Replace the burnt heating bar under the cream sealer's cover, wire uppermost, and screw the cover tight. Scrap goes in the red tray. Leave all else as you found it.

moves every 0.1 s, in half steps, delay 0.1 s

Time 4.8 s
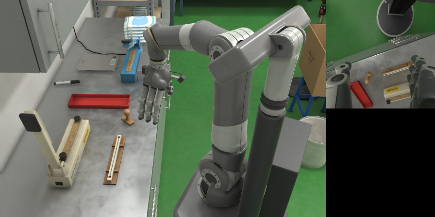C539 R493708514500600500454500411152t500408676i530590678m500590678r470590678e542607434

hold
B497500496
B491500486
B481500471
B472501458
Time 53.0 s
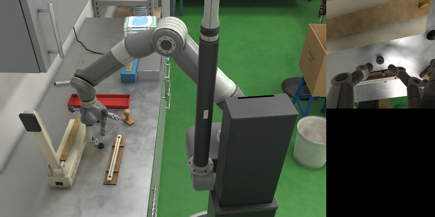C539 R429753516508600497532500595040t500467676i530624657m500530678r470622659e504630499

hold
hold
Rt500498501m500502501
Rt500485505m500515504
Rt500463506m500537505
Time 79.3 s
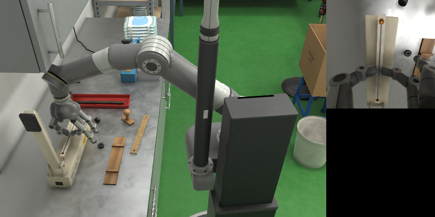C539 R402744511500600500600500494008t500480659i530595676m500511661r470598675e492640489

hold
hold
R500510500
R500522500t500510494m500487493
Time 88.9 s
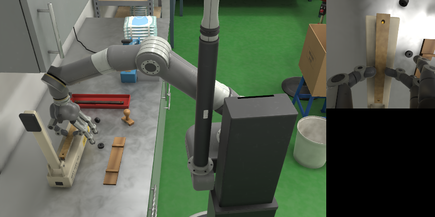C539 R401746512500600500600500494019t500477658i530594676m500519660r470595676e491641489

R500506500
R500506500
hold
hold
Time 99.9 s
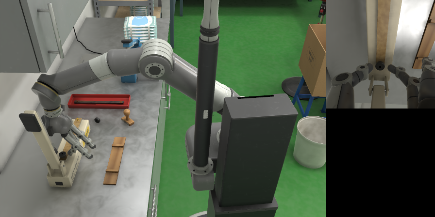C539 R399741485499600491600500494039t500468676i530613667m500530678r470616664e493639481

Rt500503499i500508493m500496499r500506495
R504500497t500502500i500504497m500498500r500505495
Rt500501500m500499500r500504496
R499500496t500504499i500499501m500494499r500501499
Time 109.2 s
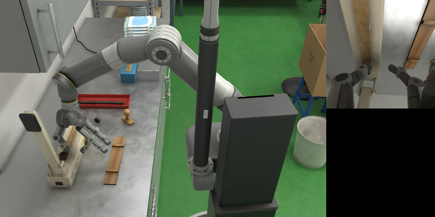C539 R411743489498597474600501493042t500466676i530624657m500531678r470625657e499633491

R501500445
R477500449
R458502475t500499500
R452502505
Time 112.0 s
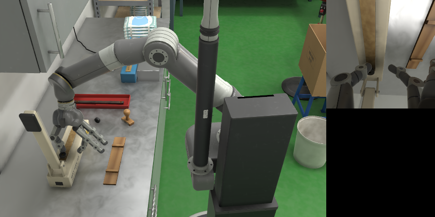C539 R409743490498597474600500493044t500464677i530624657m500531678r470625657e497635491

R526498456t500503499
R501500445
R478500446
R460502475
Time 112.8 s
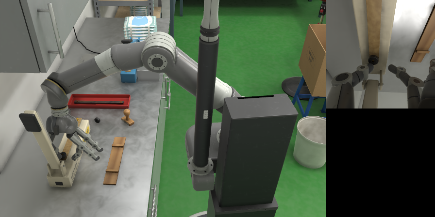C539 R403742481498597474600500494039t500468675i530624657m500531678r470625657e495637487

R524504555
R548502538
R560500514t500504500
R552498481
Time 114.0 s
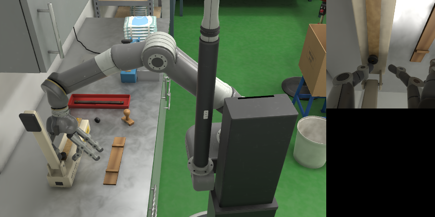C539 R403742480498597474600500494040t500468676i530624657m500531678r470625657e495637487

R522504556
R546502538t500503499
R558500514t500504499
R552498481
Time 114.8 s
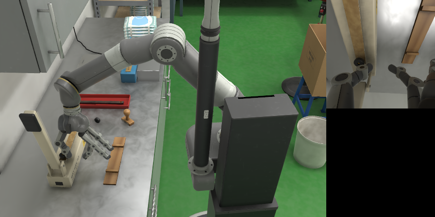C539 R413742480498597474600501493040t500467676i530624657m500531678r470625657e502630488

R450500507
R462500531
R474502546
R496504557t500497501
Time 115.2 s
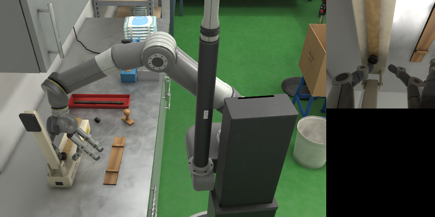C539 R403742481498597474600500494039t500469675i530624657m500531678r470625657e495636487

R522506556
R546508542
R558504514
R552498479t500502500
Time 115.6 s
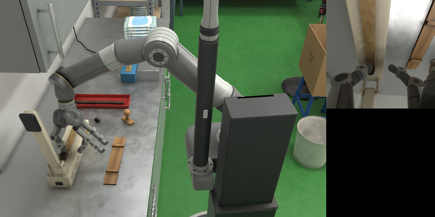C539 R409743490498597474600500493042t500465676i530624657m500531678r470625657e497635491

R534498451
R500500441
R471500448
R453500478
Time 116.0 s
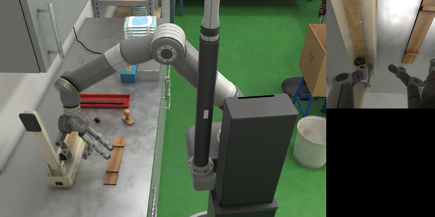C539 R413743480498597474600501493041t500467676i530624657m500531678r470625657e502630488

R450500507
R460500532
R472500548
R494504559t500493501
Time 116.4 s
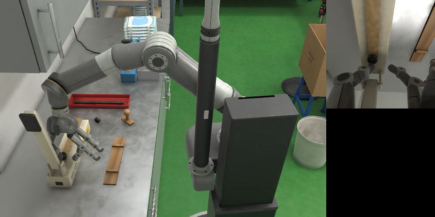C539 R403742481498597474600500494036t500472675i530624657m500531678r470625657e495636487

R520510558t500493501
R546510540t500495501
R558506514
R552498481t500501500
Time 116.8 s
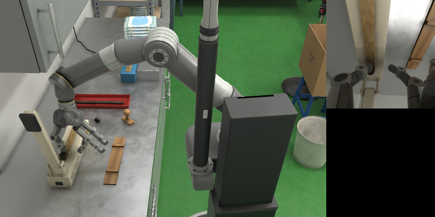C539 R409743490498597474600500493043t500465676i530624657m500531678r470625657e497635491

R534498451t500502500
R500500439
R471500448t500502500
R453500478
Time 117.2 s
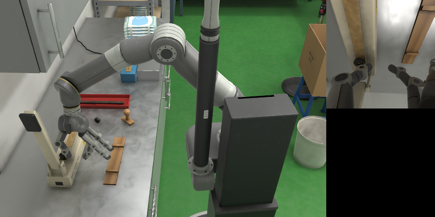C539 R413743480498597474600501493042t500466676i530624657m500531678r470625657e502630488

R449500509
R458500532
R468500545
R482504543t500492502
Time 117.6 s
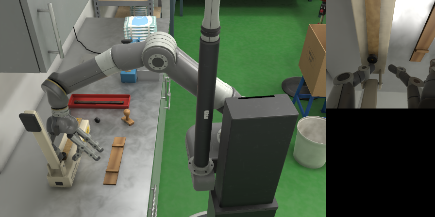C539 R403742481498597474600500494035t500472675i530624657m500531678r470625657e495637487

Rt500493502
hold
hold
R490504501500472500500
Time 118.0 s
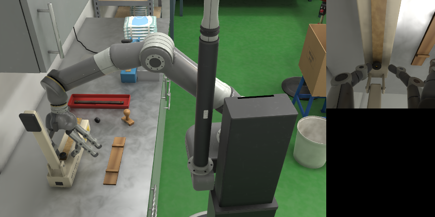C539 R402742485498597474600500493043t500464677i530624657m500531678r470625657e494638489

R480508503500442500500t500506499i500499501m500494499r500499501
R484510500500432500500t500511497i500494505m500486496r500496504
R494508499500438500500t500518495i500493506m500477493r500492507
R500502498500462500500t500506500i500501499m500497501r500501499
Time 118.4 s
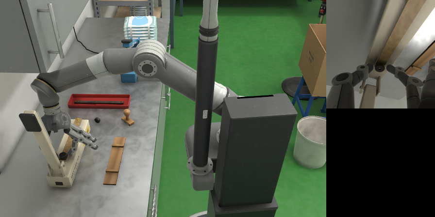C539 R399744485508597476594500534029t500470675i530622660m500523676r470623659e488646492

R500500500t500498501m500505503
Rt500503499i500501499m500495499r500502498
R502500500500506500500t500511496i500494505m500483493r500497502
R502500500500532500500t500515495i500492506m500478491r500493506
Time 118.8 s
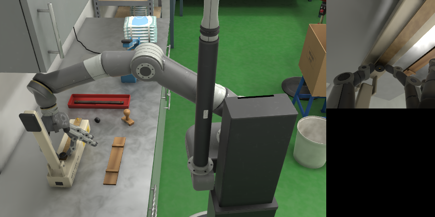C539 R399744485511597477590500544024t500473675i530622659m500520677r470621660e486649492

R504500501500562500500i500492506r500492506
R504498501500574500500t500514495i500492506m500479492r500494504
R504498499500576500500t500515495i500492505r500495503
R504498499500576502500i500492505r500494504
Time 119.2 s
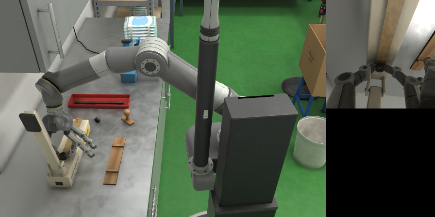C539 R399745485500597474600500500019t500475674i530613667m500518675r470611668e490643490

R504498499500570502500i500492505r500492505
R502498500500544500500i500492505
R500498500500516500500i500492505
hold
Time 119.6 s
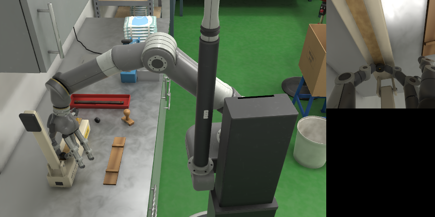C539 R400744485489597476592500460019t500476675i530603673m500518676r470603673e495636486

Ri500496502r500498501
hold
hold
R500498500i500499500r500498501
R500498498
Ri500498500r500498501
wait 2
R500498500500500500500t500508498m500489497
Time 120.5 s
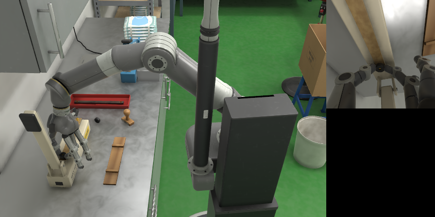C539 R400744485489597476592500460019t500476675i530595676m500518676r470600675e496636485

R500498500500498500500t500499500i500501500m500499500r500501500
R500498500500498500500t500498500m500501500
R500498500500496500500t500497500m500502500
R500498500500496500500t500497500m500503500r500499500
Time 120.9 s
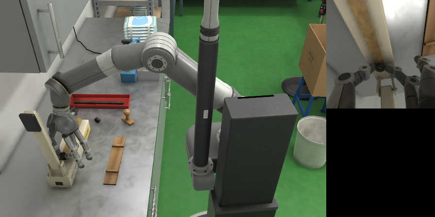C539 R400744485490597476592500462023t500474675i530596676m500520677r470601674e495636486

R500498500500496500500t500495500i500508496m500507500r500506496
R500488500i500516491m500508500r500515490
R502478502t500496500i500517490m500507501r500518488
R507466507502500500500i500516489r500517488
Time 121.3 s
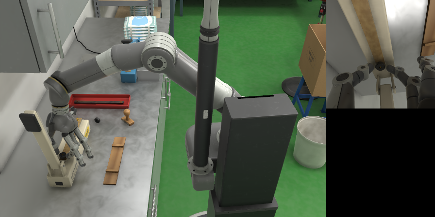C539 R399742485490597476593500464034t500469675i530606671m500527677r470609669e495636486

R513460518504502497500i500514490m500502501r500511491
R524460543510502497500i500511491r500507494
R537466566515502494500
R541474581519502491500i500502498m500501500
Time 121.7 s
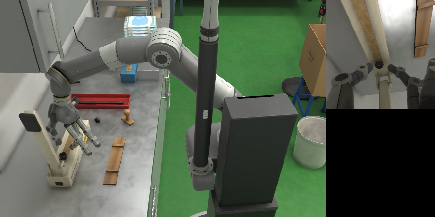C539 R404734492492598481593501463038t500468675i530623659m500530678r470623659e499633486

R541486589521502491500r500502499
R537498594521502489500i500503497
R536506598520504485500i500505496
R529514597520502485500
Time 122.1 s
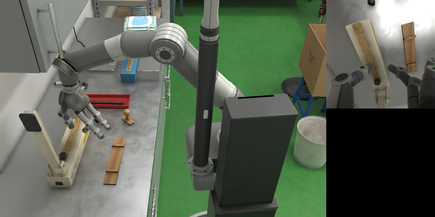C539 R413732511499600496592500462039t500468675i530620661m500530678r470625657e503630487

R523520596522502485500i500503497
R519528596522502485500i500504496
R515534595520502487500
R511542591520502487500i500503497
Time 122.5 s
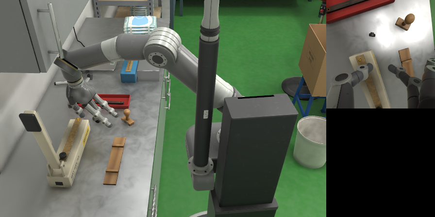C539 R417736530509599509592496460039t500468675i530621661m500530678r470624658e498634489

R506550586520502487500
R500558577518500487500
R497562567515500490500i500503497
R496556545509500493500i500503497
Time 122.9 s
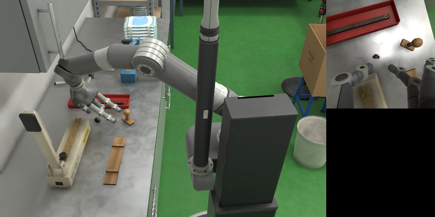C539 R419748552520595524591491459039t500468675i530619662m500530678r470624658e488645492

R497544523505502495500
R499522508i500506494
R500506502502500500500
Ri500507494
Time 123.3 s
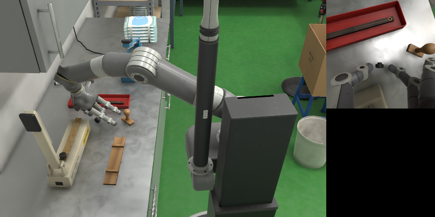C539 R419756556523594527590490457039t500468675i530618663m500530678r470624658e483653495

hold
R500502500t500502500m500498500
R502514498i500502498m500496499r500500499
R504526497500498500500i500501499m500498500r500501499
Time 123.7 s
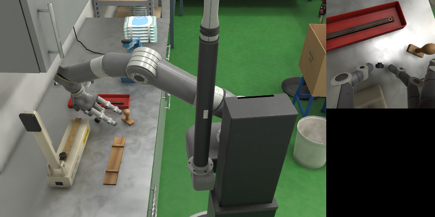C539 R419756556523593527590490457039t500468675i530624658m500530678r470624658e483653494

R502528498t500502500i500499500m500496499r500501499
R500524498t500499501i500502498m500501501e495508509
R500516500t500502500i500501499m500496500r500502498
R502510502t500503501i500504496m500498501r500503497
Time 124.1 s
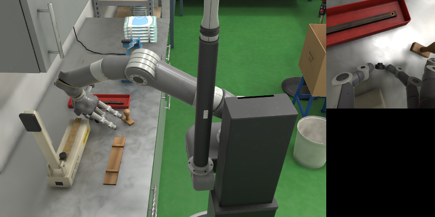C539 R419762556523593527590490458035t500469676i530621661m500527678r470622660e482655495

R502506500t500504500m500496500
R502506498t500504500m500496500
Rt500505500m500495500
hold
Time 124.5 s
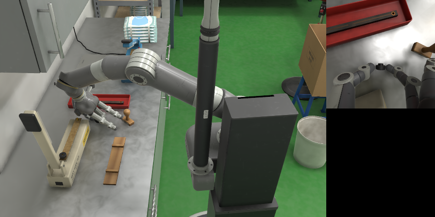C539 R418763556522593528590491458028t500472676i530620661m500523678r470621660e482655495

Rt500504500m500497500
Rt500501500m500499500
Rt500503499i500503497m500494498r500502498
Rt500506498i500499500m500489496r500498501
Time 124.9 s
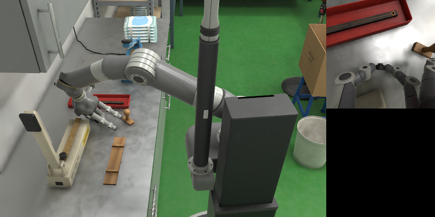C539 R418763556522593528590491458023t500475676i530620661m500521678r470621660e482655495

R502504500t500508497i500495504m500487495r500494505
R502500500i500494505r500493506
R502490498t500508498i500495504r500494504
R502480498t500506498i500496502m500490497r500495504
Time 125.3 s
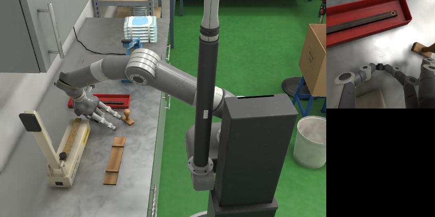C539 R419763556523593527590490458020t500476675i530612667m500519677r470614666e482655495

R502472500t500504499i500497502m500495498r500496503
R500468500t500503500i500500499m500496499r500496502
R500478500i500505497r500500499
Ri500506496r500503498
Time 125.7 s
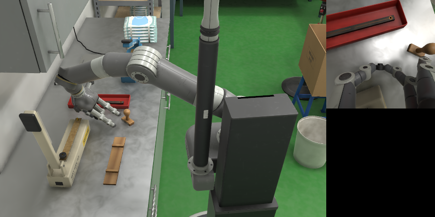C539 R419757556523593527590490458021t500476675i530606671m500520677r470609670e483653495

Rt500503499i500507495r500499500
hold
Rr500499500
Rr500498501
hold
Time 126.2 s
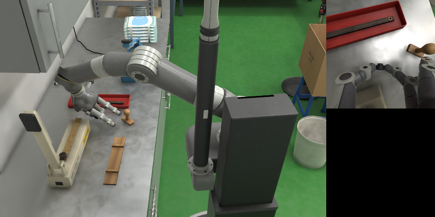C539 R419756556523593527590490458021t500475676i530610669m500520678r470606670e483653495

hold
hold
R502488500
R502476498498500500500
R497462494486498504500
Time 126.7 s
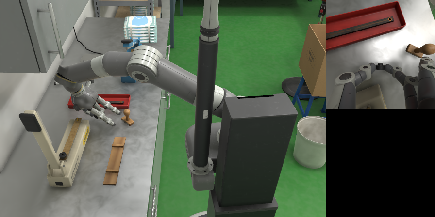C539 R419755556523593527590490458021t500475676i530609669m500520678r470606671e483652495

R492454489475494509500
R490448483463492513500m500494498r500499500
R487446476456490516500
R484452472450488519500t500504499i500503498m500493498r500497501
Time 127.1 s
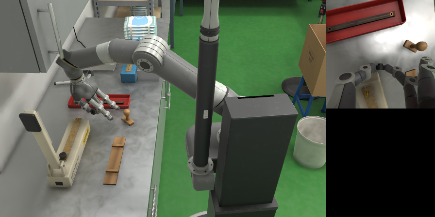C539 R417745552515599508593489465021t500475676i530609669m500520678r470605671e488646501

R483460468448488519500t500505498i500501499m500492497r500495503
R481466466448490521500t500506498i500500499m500490497r500494504
R481474464448490521500t500507498i500498501m500489497r500494503
R481480464448490519500t500508497i500495503m500488496r500495502
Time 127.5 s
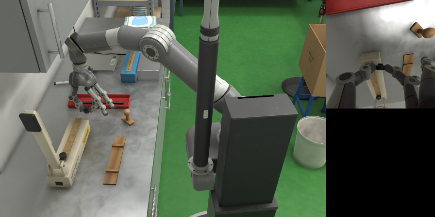C539 R413736544501596472597492477020t500476675i530609669m500520678r470600674e494644514

R480488460446492518500i500492505r500496502
R478496459446492516500t500509497m500488495
R478502457446492516500
R478512455445492514500
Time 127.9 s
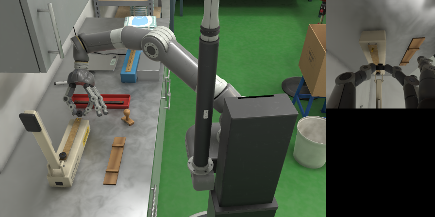C539 R408733534493578438599497486020t500476675i530602673m500519678r470596676e494651527

R480522454447492509500
R480534456450494507500
R483542462458494506500
R489542477474496504500
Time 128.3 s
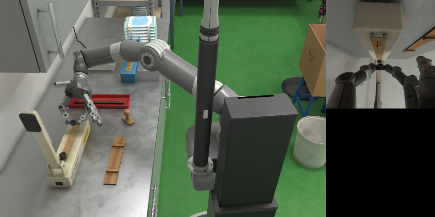C539 R403738524493549413600500492020t500476675i530601674m500519677r470595676e490669538

R496538488t500507498i500498501m500489497r500499500
R501526496498500500500t500504499i500499500m500493498
R502514498t500502499i500500499m500496499r500502499
R500508500t500501500i500501499m500498500r500501500
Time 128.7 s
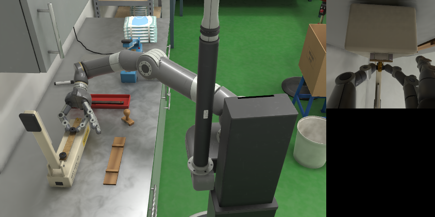C539 R402745522494542410600500493021t500476675i530600674m500520678r470594677e487680540

R500504500t500499500m500500499
Rt500498500i500501500m500502500
Rt500497500m500503500
Rt500496500m500504500
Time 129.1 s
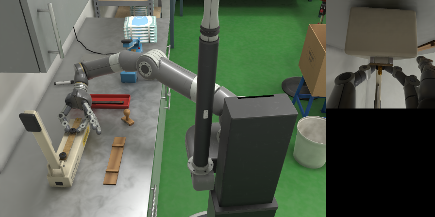C539 R402746522494542410600500493023t500475676i530601673m500521678r470595676e487681540

Rt500495500i500511493m500506500r500514492
R500498500510500499500t500497500i500516490r500517491
R500496498520500499500t500498500i500516489m500504500r500519489
R501492494532500500500i500513490r500515489
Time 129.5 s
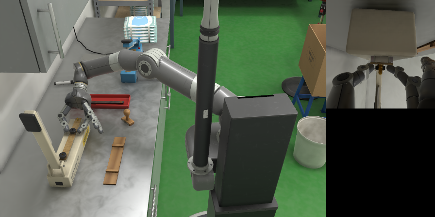C539 R402746522494547412600500493034t500470676i530613666m500527678r470609669e487680539

R501494494542500496500i500506495r500512490
R501492494546500496500i500508493r500509492
R499494494548500497500i500507493r500510492
R501492494550500497500i500505496r500508493
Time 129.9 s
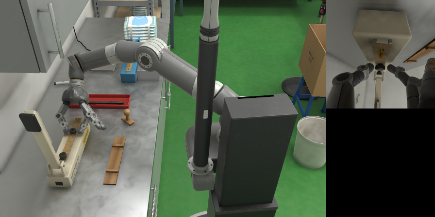C539 R402745521495571430600500493035t500470676i530621660m500528678r470619662e488664530

R501492492550500497500i500505496r500505496
R499492492550500497500
R499494494548500495500i500501499
R501496492546500496500i500500499
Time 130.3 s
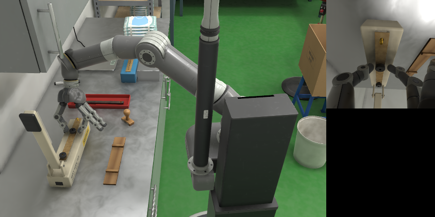C539 R402744520497592460600501493035t500470676i530624657m500528678r470624658e490649513

R501496492544500496500i500501499r500502498
R499496494534500497500
R499498496524500499500i500505496
R500500498514500498500i500503497
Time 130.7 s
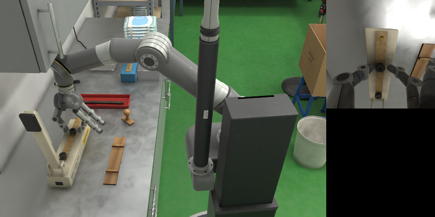C539 R402744520499599487600500493035t500470676i530623659m500528678r470623659e491643499

hold
hold
hold
R503500495t500505500m500495500r500502498
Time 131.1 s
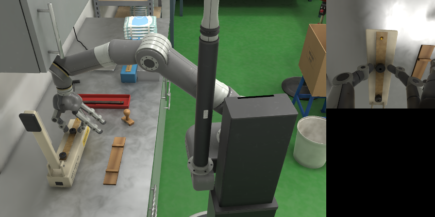C539 R402744520499600492600500493035t500470676i530625657m500528678r470623659e491642496

R503500494
R501500496m500495500
Rt500504500m500495500
Rt500504500m500495500
